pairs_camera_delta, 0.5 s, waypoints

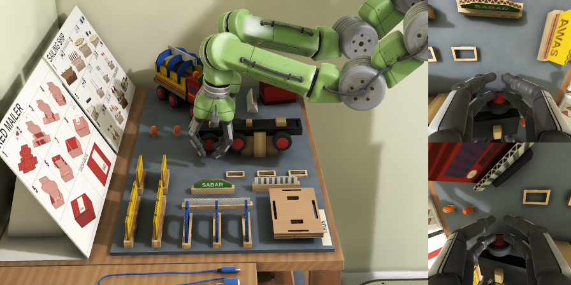R -8 -55 1806, -25 88 41, 97 23 10, 11, tips 18 -14 146, 18 14 146, -18 14 147, -18 -15 147. L -12 15 1674, -11 84 53, -99 -11 -4, 11, tips 18 14 146, 18 -14 147, -18 -14 146, -18 14 146. Base. Camera 833, -3 -89 -46

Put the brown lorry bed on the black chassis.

R: position x=+0 y=-6 z=+11 rotation rx=-0.5 ry=-0.3 rz=+0.0 grip=+1 thumb thumb_x=+0 thumb_y=+0 thumb_z=+0 index index_x=+0 index_y=+0 index_z=+0 middle middle_x=+0 middle_y=+0 middle_z=+0 ring ring_x=+0 ring_y=+1 ring_z=+0 | L: position x=+0 y=+6 z=-11 rotation rx=+0.4 ry=+0.1 rz=-0.1 grip=+1 thumb thumb_x=+0 thumb_y=+0 thumb_z=+0 index index_x=+0 index_y=-1 index_z=+0 middle middle_x=+0 middle_y=+0 middle_z=+1 ring ring_x=+0 ring_y=+0 ring_z=+1 | base forward=+0 left=+0 turn_left=+0.0
